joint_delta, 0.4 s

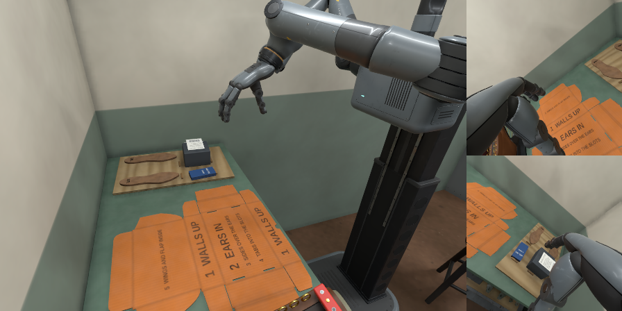R joints 10 143 -49 136 17 -4 108, 440 -386 1161, 2 0 -100, 100 -1 2, 96, tips 15 -30 113, 30 115 120, 6 146 107, -22 141 101. L joints 90 42 -64 88 -117 84 -116, 591 -31 1262, 0 0 -100, -100 0 0, 96, tips 17 13 122, 29 -106 123, 6 -107 125, -18 -107 121. Torso joints 819. Base. Camera 847 588 1495, -30 -82 -48, -94 34 2

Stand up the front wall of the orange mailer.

R519403494452545426432500t500500501i501506497m500504498r500500500 L500499500500500500500500
